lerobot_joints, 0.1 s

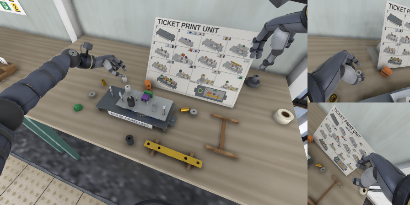R joints 115 69 -85 121 81 -89 56, 485 -297 1136, 0 0 -100, 100 -9 0, 36, tips 15 21 125, 23 72 125, 6 73 125, -10 40 66, -21 39 59. L joints 68 33 -67 50 121 -50 -7, 712 146 911, -19 -70 -69, -96 27 -2, 16, tips 16 -26 124, 16 -70 125, 6 -43 74, -10 -40 65, -21 -39 59. Torso joints 666. Base. Head 0 50. Camera 138 -11 1375, 64 1 -77, 0 -100 -1
{"right_j1.pos": 115.2, "right_j2.pos": 68.9, "right_j3.pos": -85.4, "right_j4.pos": 121.2, "right_j5.pos": 80.9, "right_j6.pos": -89.1, "right_j7.pos": 56.2, "right_grip.pos": 38, "right_thumb_x.pos": 15.0, "right_thumb_y.pos": 21.2, "right_thumb_z.pos": 124.5, "right_index_x.pos": 23.3, "right_index_y.pos": 72.2, "right_index_z.pos": 125.1, "right_middle_x.pos": 6.1, "right_middle_y.pos": 72.8, "right_middle_z.pos": 125.2, "right_ring_x.pos": -9.7, "right_ring_y.pos": 40.5, "right_ring_z.pos": 65.9, "right_little_x.pos": -21.1, "right_little_y.pos": 39.5, "right_little_z.pos": 59.3, "left_j1.pos": 67.5, "left_j2.pos": 32.7, "left_j3.pos": -67.1, "left_j4.pos": 50.0, "left_j5.pos": 120.5, "left_j6.pos": -50.1, "left_j7.pos": -7.2, "left_grip.pos": 17, "left_thumb_x.pos": 15.6, "left_thumb_y.pos": -25.5, "left_thumb_z.pos": 124.0, "left_index_x.pos": 15.7, "left_index_y.pos": -70.0, "left_index_z.pos": 124.7, "left_middle_x.pos": 6.2, "left_middle_y.pos": -43.4, "left_middle_z.pos": 73.8, "left_ring_x.pos": -10.0, "left_ring_y.pos": -40.5, "left_ring_z.pos": 65.5, "left_little_x.pos": -21.0, "left_little_y.pos": -39.4, "left_little_z.pos": 58.9, "t1.pos": 666.4, "forward.pos": 0.0, "left.pos": 0.0, "turn_left.pos": 0.0, "pan.pos": 0.0, "tilt.pos": 50.0}

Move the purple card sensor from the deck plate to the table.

{"right_j1.pos": 115.2, "right_j2.pos": 68.9, "right_j3.pos": -85.4, "right_j4.pos": 121.2, "right_j5.pos": 80.9, "right_j6.pos": -89.0, "right_j7.pos": 56.1, "right_grip.pos": 38, "right_thumb_x.pos": 14.8, "right_thumb_y.pos": 20.5, "right_thumb_z.pos": 124.4, "right_index_x.pos": 23.4, "right_index_y.pos": 72.2, "right_index_z.pos": 125.1, "right_middle_x.pos": 6.0, "right_middle_y.pos": 72.8, "right_middle_z.pos": 125.1, "right_ring_x.pos": -9.8, "right_ring_y.pos": 40.2, "right_ring_z.pos": 66.0, "right_little_x.pos": -20.8, "right_little_y.pos": 39.5, "right_little_z.pos": 59.5, "left_j1.pos": 71.0, "left_j2.pos": 31.7, "left_j3.pos": -66.9, "left_j4.pos": 47.5, "left_j5.pos": 121.6, "left_j6.pos": -59.6, "left_j7.pos": -12.2, "left_grip.pos": 19, "left_thumb_x.pos": 14.6, "left_thumb_y.pos": -22.7, "left_thumb_z.pos": 124.9, "left_index_x.pos": 14.8, "left_index_y.pos": -70.5, "left_index_z.pos": 125.6, "left_middle_x.pos": 6.1, "left_middle_y.pos": -43.7, "left_middle_z.pos": 74.1, "left_ring_x.pos": -10.1, "left_ring_y.pos": -40.0, "left_ring_z.pos": 65.9, "left_little_x.pos": -21.1, "left_little_y.pos": -39.4, "left_little_z.pos": 59.9, "t1.pos": 666.3, "forward.pos": -0.1, "left.pos": 0.2, "turn_left.pos": 0.0, "pan.pos": 0.0, "tilt.pos": 50.0}
